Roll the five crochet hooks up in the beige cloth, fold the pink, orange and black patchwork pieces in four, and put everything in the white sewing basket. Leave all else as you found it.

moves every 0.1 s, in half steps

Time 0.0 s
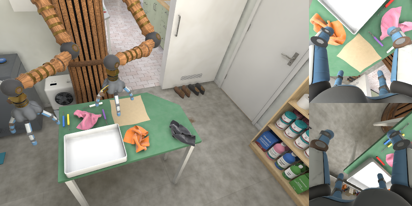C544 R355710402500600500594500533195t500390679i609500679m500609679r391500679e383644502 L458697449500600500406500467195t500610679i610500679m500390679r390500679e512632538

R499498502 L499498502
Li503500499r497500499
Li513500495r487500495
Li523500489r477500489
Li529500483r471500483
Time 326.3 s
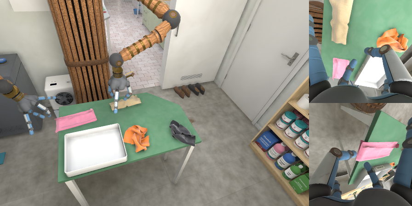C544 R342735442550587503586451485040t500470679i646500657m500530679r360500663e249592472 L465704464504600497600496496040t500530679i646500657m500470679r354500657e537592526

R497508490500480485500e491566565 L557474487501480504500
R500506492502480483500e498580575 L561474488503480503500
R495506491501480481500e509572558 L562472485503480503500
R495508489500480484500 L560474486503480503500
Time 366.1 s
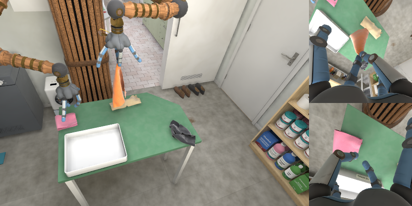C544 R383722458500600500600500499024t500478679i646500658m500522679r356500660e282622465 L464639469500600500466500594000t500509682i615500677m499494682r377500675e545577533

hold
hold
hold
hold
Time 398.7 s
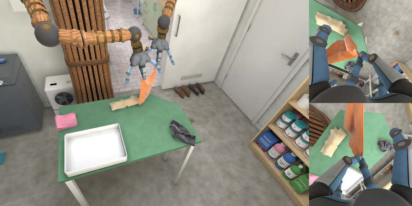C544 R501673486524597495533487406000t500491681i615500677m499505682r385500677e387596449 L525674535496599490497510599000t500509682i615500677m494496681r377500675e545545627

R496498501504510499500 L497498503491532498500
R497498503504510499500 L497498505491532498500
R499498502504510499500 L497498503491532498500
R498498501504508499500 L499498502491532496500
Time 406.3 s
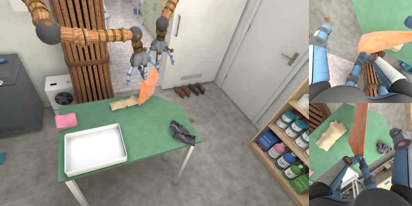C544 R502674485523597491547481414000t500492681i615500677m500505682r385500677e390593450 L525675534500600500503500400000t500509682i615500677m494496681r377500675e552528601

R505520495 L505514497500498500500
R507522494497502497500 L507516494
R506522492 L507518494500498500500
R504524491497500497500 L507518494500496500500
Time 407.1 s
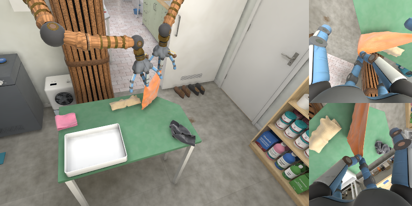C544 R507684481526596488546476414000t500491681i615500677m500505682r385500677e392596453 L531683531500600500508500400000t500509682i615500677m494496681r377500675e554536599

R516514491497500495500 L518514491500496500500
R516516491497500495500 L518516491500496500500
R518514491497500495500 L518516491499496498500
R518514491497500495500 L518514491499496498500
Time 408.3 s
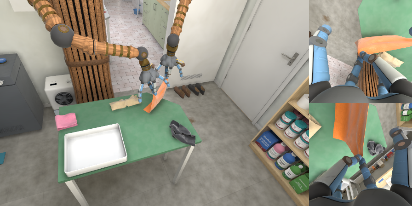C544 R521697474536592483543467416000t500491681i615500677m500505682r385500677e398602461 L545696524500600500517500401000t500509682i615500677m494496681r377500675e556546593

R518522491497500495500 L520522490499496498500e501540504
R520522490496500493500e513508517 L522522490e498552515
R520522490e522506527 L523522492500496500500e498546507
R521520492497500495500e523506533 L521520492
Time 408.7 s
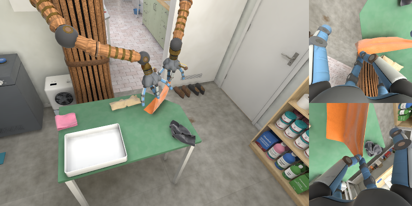C544 R526702472539590481542464416000t500491681i615500677m500505682r385500677e401604465 L550700522500600500519500402000t500509682i615500677m494496681r377500675e556554595

R518522491497500495500e521508532 L520522490499496498500
R518524491498500494500e520510530 L520524490499496498500
R520522488498500494500e523508531 L522520490499496498500
R518522491497500495500e524508537 L520520490
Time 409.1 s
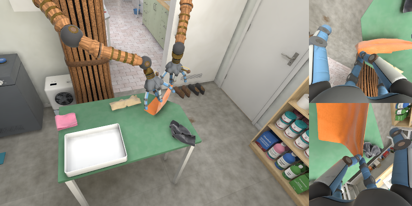C544 R531707470543588480541462417000t500491681i615500677m500505682r385500677e405605471 L556706520500600500522500403000t500509682i615500677m494496681r377500675e556559592

R518522491496500493500e524510537 L520522490500496500500
R519522493496500493500 L523522492
R520520490497500495500 L520522490499496498500
R518518491497500495500 L520520490e495540497
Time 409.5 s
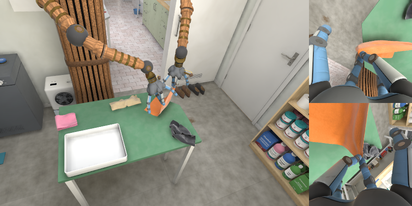C544 R537713467546586478539458418000t500491681i615500677m500505682r385500677e409607478 L561712517500600500525500403000t500509682i615500677m494496681r377500675e556564589

R515518494 L518518491499498498500e490552511
R509514495499500496500 L511512495500498500500e492540508
R503506497 L506506498500498500500
R498502501 L502502499499498498500
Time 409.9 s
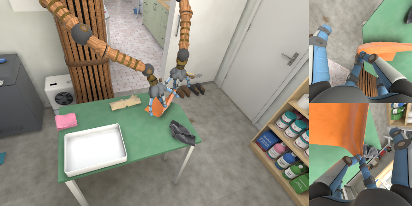C544 R540717466548585478538457418000t500491681i615500677m500505681r385500677e412608484 L565715516500600500527500404000t500509682i615500677m494496681r377500675e554571591

R496498501498502499500
hold
hold
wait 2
R494494502
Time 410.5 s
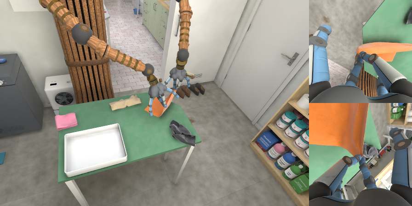C544 R540717466548585477537456418000t500491681i615500677m500505681r385500677e413608485 L564715516500600500527500404000t500509682i615500677m494496681r377500675e554571591

hold
R492494502
hold
hold
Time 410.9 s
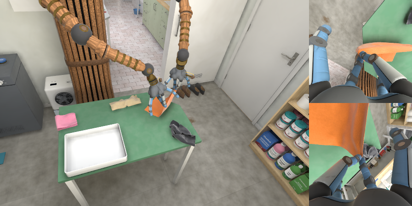C544 R540716466548585477537456418000t500491681i615500677m500505681r385500677e412608484 L564715516500600500527500404000t500509682i615500677m494496681r377500675e554571591

hold
R493498504 L495500503
R488500508501500502500 L493502506
R480502512499500504500 L488506509500502500500
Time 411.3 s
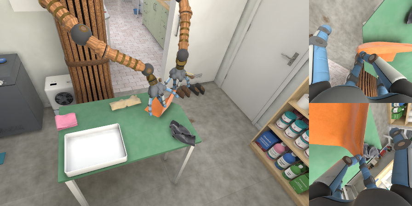C544 R539717466547585477538457418000t500491681i615500677m500505681r385500677e412609483 L564715516500600500527500404000t500509682i615500677m494496681r377500675e554571591

R476502517500500506500 L485508512
R472504518500502508500 L481510513
R472506520500502508500 L481512515500502500500
R472510520498500507500 L481516515
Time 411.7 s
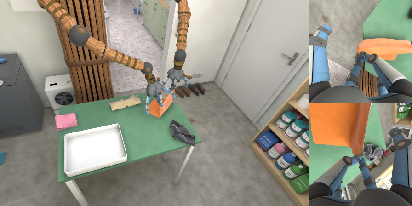C544 R534719470542588476540459418000t500491681i615500677m500505682r385500677e410609482 L561719519500600500525500403000t500509682i615500677m494496681r377500675e554573592

R474512517498500507500 L481516513500502500500
R473516516500502508500 L478518512500502500500
R473518516500502508500 L479518514
R475518515500500506500 L479520514500502500500
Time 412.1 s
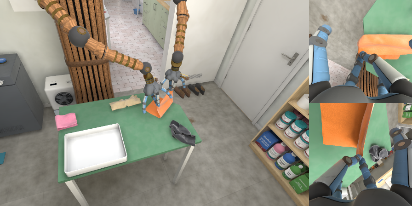C544 R529723473537590476541461418000t500491681i615500677m500505682r385500677e409611482 L557723522500600500524500403000t500509682i615500677m494496681r377500675e553576594

R475518515500500506500e511502518 L481520513
R473520516500502508500e513500519 L480520512
R475518515500502508500 L480520512500502500500
R476520517500500506500 L479520514
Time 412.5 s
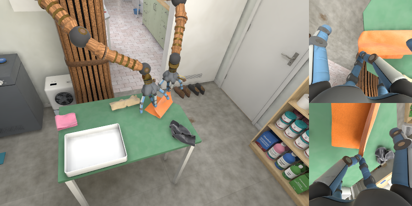C544 R524727476532591475543463418000t500491681i615500677m500505682r385500677e410612484 L553728524500600500523500403000t500509682i615500677m494496681r377500675e552580594

R475520515498500507500 L479520514499502498500
R475518515498502507500 L479520514
R477516514500502506500 L481518513500502500500
R477518514500502506500 L480518512
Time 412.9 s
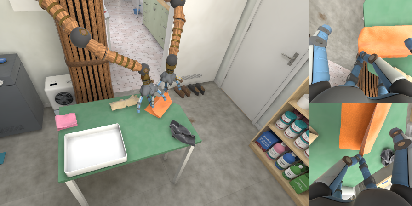C544 R520732479528593474544464418000t500491681i615500677m500505682r385500677e409614486 L549732526500600500522500402000t500509682i615500677m494496681r377500675e551583596

R478520512500500506500 L478520512500502500500
R478520512500500506500 L478520512
R478518512500502506500 L480518512500502500500
R481518513497502505500 L478518512
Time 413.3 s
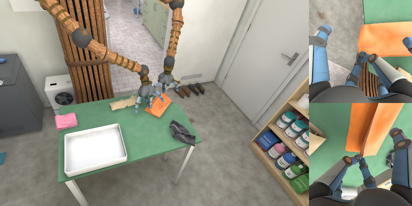C544 R515737482523594474545466417000t500491681i615500677m500505682r385500677e410616489 L545738529500600500520500402000t500509682i615500677m494496681r377500675e549587597

R481518513497500505500 L479520514500504500500
R479518514500500506500 L479520514
R478516512500502506500 L480518512
R482514509 L482514509499502498500
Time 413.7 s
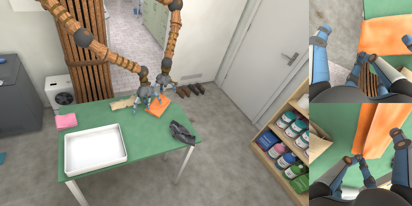C544 R511742484519594473546467417000t500491681i615500677m500505682r385500677e410618493 L541742531500600500519500402000t500509682i615500677m494496681r377500675e548590597

R484512509499500502500 L484512510
R486510508 L486512510
R486510508501500504500 L488512508500502500500
R487510506 L488510508
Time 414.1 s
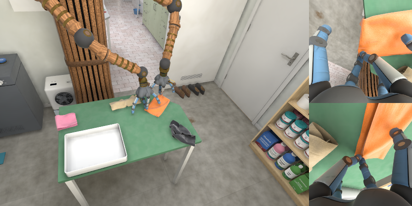C544 R509745486517595473546468417000t500491681i615500677m500505682r385500677e410619496 L539745533500600500517500401000t500509682i615500677m494496681r377500675e547593598

R489508505 L489510507
R489506505 L493506504
R491502505499500502500 L495502503500502500500
hold
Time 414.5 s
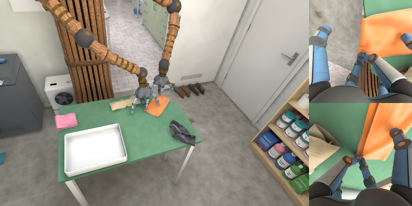C544 R508747486516595473547469417000t500491681i615500677m500505682r385500677e410620497 L537747533500600500517500401000t500509682i615500677m494496681r377500675e546594598

R497496503500500500500
R496496501
hold
L496498501
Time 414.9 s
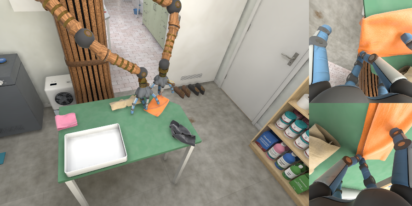C544 R508747486516595473547469417000t500491681i615500677m500505682r385500677e411620497 L538747533500600500516500401000t500509682i615500677m494496681r377500675e546594598

hold
hold
R496498499
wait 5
Rt500518489i503500499m500476486r497500499 Lt500481489i503500499m504522487r497500498
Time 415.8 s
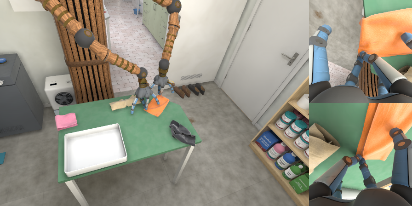C544 R508747486516595473547469417000t500491681i615500677m500505682r385500677e411620498 L537747533500600500516500401000t500509682i615500677m494496681r377500675e546594598

R494496502t500504494i514500493m500496496r486500493 Lt500498496i514500493m504500498r487500491
Rt500490498i519500489m500514500r474500484 Lt500512498i519500489m504484498r479500485
Rt500488497i521500487m500517497r478500486 Lt500517497i521500487m506479499r481500486
R497496503t500484499i518500487m500522497r484500489 Lt500520498i518500487m507468500
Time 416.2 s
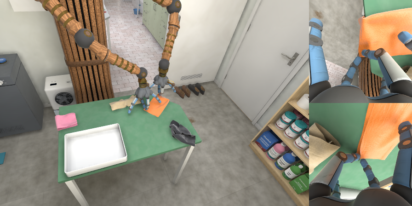C544 R508747486516595473547469417013t500482678i636500666m500515679r361500663e410620497 L537747534500600500516500401019t500522680i636500666m499484679r361500664e546594598

R497496503t500491500i512500491m500513498r490500492 Lt500511499i512500491m503482500r494500495
Rt500496501i508500494m500506500 Lt500503500i508500494m501493500r494500495
Rr498500498
Rm500499501r499500498 Lt500498500
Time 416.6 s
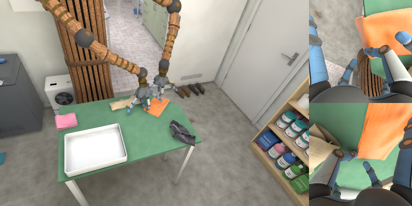C544 R508747486516595473547469417030t500475679i645500658m500525679r356500659e410620497 L537747534500600500516500401038t500529679i646500658m500471679r355500658e546594598

R494496502t500501500r498500498 L496498501r499500499
Rm500499500r496500496 L494496502
R493496504i502500498 Li502500498
R493496504 L495496503
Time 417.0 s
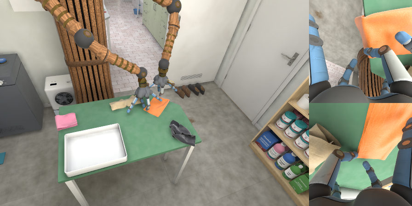C544 R507747486516595473547469417028t500476679i644500659m500524679r357500660e410620497 L537747534500600500516500401037t500528679i644500659m500472679r355500659e546594598

R492496502r496500496 L495496503
R492492500i503500497 L495494503
R492490500e505492497 L495492505
R493486498r497500497e504490491 L495488505500498500500
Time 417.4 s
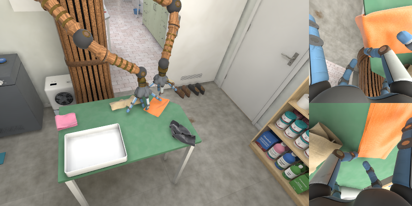C544 R507745486516595473547469417028t500476679i644500660m500524679r357500660e409620494 L537746534500600500516500401037t500528679i644500659m500472679r355500659e546594599

R493482498499500498500e496494485 L498486507500494500500
R490478494501500496500r497500497e485496469 L503482510498490501500
R487472491502498491500 L506476513495482503500
R484466488501498489500 L506472515493476506500
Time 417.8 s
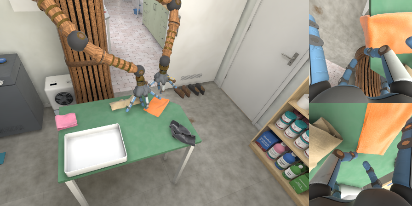C544 R505741485520594474546467417028t500476679i644500660m500524679r358500661e405619485 L538742536498600497527498404037t500528679i644500659m500472679r355500659e546591604

R484462488503498489500r497500497 L508470514491474505500
R484464488503498489500 L508472514491472506500
R482466486503498489500 L509476516494470508500
R480468487503498489500r497500497e461494457 L511482511494468508500
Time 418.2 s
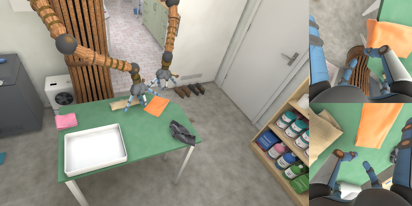C544 R502733482529593476544465417028t500476679i644500660m500524679r359500662e394619473 L540736539495599491548495412037t500528679i644500659m500472679r355500659e544588614

R478472487504500491500 L510486508494468508500
R475474490506498492500r497500497 L508490508494470510500e485508529
R473476491506498492500r497500497 L508492508495470512500
R475476490506498492500r497500497 L508492506495468512500
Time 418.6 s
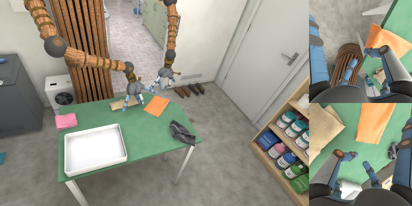C544 R498727479535591480543465416028t500476679i644500660m500524679r361500664e384618463 L543734540490598485568496426037t500528679i644500659m500472679r355500659e540589622

R475476490506498492500r497500497 L506492507497468511500
R475476490506498492500r497500497e462494473 L508494508497468511500
R473476491506498492500e462492473 L508492506494470510500
R475474490504498493500r495500496 L508492506494470510500
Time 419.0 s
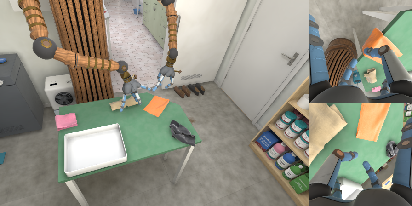C544 R493723477540590484542466416028t500476679i644500660m500524679r363500665e374618457 L544733541486597480582500442037t500528679i644500659m500472679r355500659e537590627

R473474491504498493500r494500495 L508492506495468512500
R473476491506498492500 L508492508497468511500
R474476488506498492500r495500496 L506492507497468511500e493500512
R474476488506498492500r495500496 L506494507494470510500e501492504
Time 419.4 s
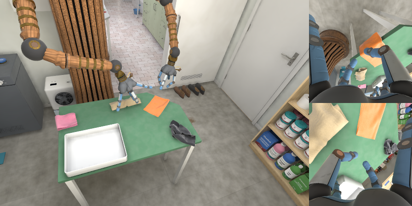C544 R488717475547588489541467415028t500476679i644500660m500524679r359500662e363618452 L547732542483595472594507467037t500528679i644500659m500472679r355500659e533592632

R475476490506498492500r495500496 L508494506494470510500e504488501
R475476490506498492500r497500497 L510492506497468511500e504488501
R475476490506498492500 L508492506497468511500e504490501
R475476490506498492500r498500498 L506496507495470514500e504494499
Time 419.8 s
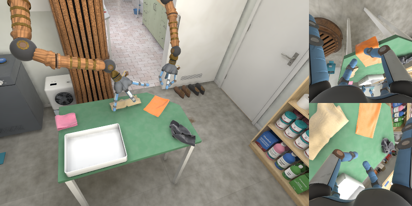C544 R483712472552585494541469414028t500476679i644500660m500524679r355500658e353617448 L549731543483592465598515490037t500528679i644500659m500472679r355500659e534588633

R473478493506498492500 L505500505496472516500e499504498
R473482491507498494500 L506502500496472516500e497512497
R472484489509498494500 L505506497496472518500e496520493
R473484491509498494500 L507510496497474519500e494526491
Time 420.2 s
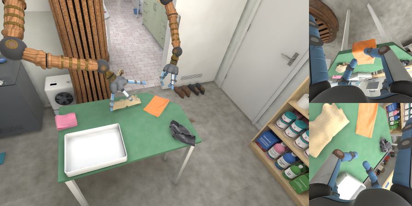C544 R478708471556583498540471413028t500476679i644500660m500524679r354500658e344615445 L550732543479589459596526508037t500528679i644500659m500472679r355500659e534589632

R473486491509498494500 L505510497497474521500e493530489
R473484491508496492500 L506510498497474521500e493528489
R473484491508496492500 L506510498497474519500e493528489
R473486491509498494500 L506510498499474519500e493528489
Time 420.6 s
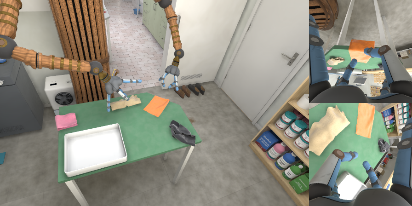C544 R472705468561579505540475412028t500476679i644500660m500524679r354500658e335612442 L552734541474584452586543528037t500528679i644500659m500472679r355500659e532595631

R473484491509498494500 L503510497499474521500e493528489
R473484491507496494500 L505510497497474521500e492530488
R472486489507496494500 L505510497497474519500e491528488
R472486489509498494500 L505512497497474519500e489526489
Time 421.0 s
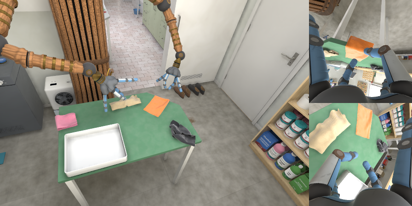C544 R467701466564576510541478412028t500476679i644500660m500524679r354500658e328608439 L554737540471579445571556543036t500528679i644500659m500472679r355500659e530601629

R471486491508498492500 L504512499497474519500e491528488
R478488494507498494500 L502508499498480515500
L500502500500490506500
R496498501
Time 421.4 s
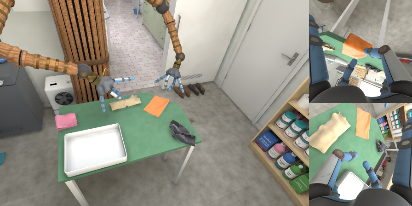C544 R463700465567573514541480411028t500476679i644500660m500524679r354500658e323604438 L555739540471575441559563550036t500528679i644500659m500472679r355500659e528605628

L498498501
L498498501500500500500
hold
hold
R499500502
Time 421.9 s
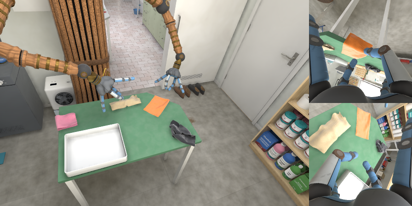C544 R464700465566573514541480411028t500476679i644500660m500524679r354500658e323604437 L555739540471575441559563550036t500528679i644500659m500472679r355500659e528605628

hold
hold
hold
R487494497503498497500 L500502500500490506500
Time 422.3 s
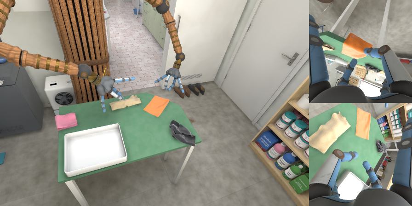C544 R464700465567573515541480411028t500476679i644500660m500524679r354500658e324604437 L555739540471575441559563551036t500528679i644500659m500472679r355500659e528605628

R479488493505498495500 L502506499498482515500e493518489
R479488493505498495500 L502504499497484513500
R485494498 L500502500500488508500
R494496500501500498500
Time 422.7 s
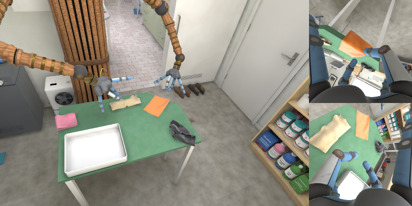C544 R461698463568571517542481411028t500476679i644500660m500524679r354500658e321600435 L556740539471572437547568556036t500528679i644500659m500472679r355500659e527608627

R496498501
hold
hold
L498498501
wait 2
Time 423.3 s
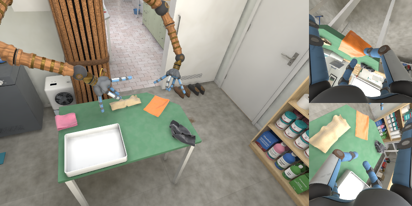C544 R460698463569570517541481411028t500476679i644500660m500524679r354500658e320600436 L556740539471572437547568557036t500528679i644500659m500472679r355500659e527608627

L499498498
hold
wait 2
R499498502
R499496502 L496502501
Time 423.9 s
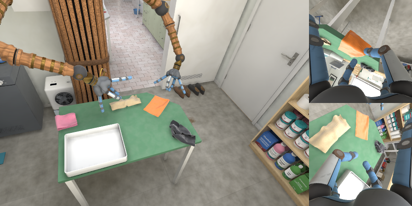C544 R461698463569570517541481411028t500476679i644500660m500524679r354500658e321600436 L556740539471572437547568557036t500528679i644500659m500472679r355500659e527608627

Re510494489 L496510501e501516496
Re507498488 L498516501e503522495
Re502508491 L499522502e503526497
Re498510492 L499526502e501530496
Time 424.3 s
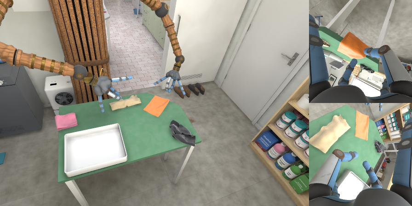C544 R461698463569570517541481411028t500476679i644500660m500524679r354500658e320600434 L556744539471572437547568557036t500528679i644500659m500472679r355500659e527612627

Re497512490 L496530501e501536496
Re499514490 L498532501e501540496
Re499514490 L498536501e501542496
Re499514490 L498538501e500544494
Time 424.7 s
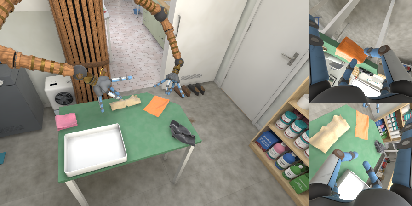C544 R461698463569570517541481411028t500476679i644500660m500524679r354500658e319604433 L556751539471572437547568557036t500528679i644500659m500472679r355500659e527620627

Re499514490 L498540501e500544494
Re499514490 L496540501e503544495
Re499514490 L496538501e503542497
Re499514490 L499534502e503540497
